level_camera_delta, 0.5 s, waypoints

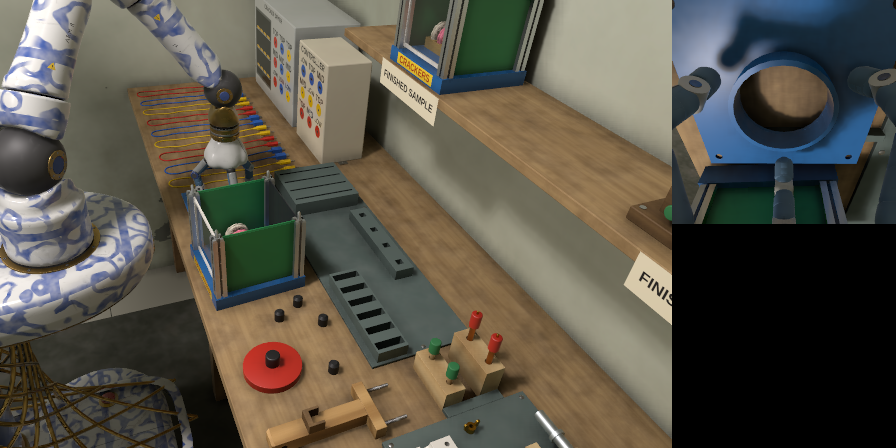R -190 697 1037, 0 100 -1, 99 0 -11, 104, tips 0 -60 146, 52 30 147, -52 30 146. Base. Camera 737, 4 59 81, 100 -7 0

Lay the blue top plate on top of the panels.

R500510500500500500491t500507500i497498500m504498500 B500500500
